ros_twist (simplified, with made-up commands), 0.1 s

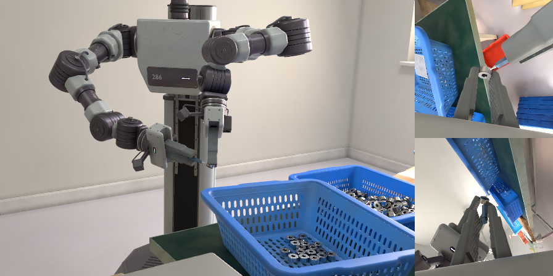R 604 220 123, 35 93 -14, -35 0 -93, 16. L 621 268 112, 46 11 -88, -85 -22 -48, 19. Camera 1730 529 459, -94 -23 -23, -25 97 2

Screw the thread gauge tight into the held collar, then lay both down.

right_twist: {linear: {x: 0.001, y: -0.002, z: 0.005}, angular: {x: -0.06, y: -0.17, z: 0.06}}
right_gripper: {position: 0.016}
left_twist: {linear: {x: 0.000, y: 0.000, z: 0.000}, angular: {x: 0.00, y: 0.00, z: 0.00}}
left_gripper: {position: 0.000}
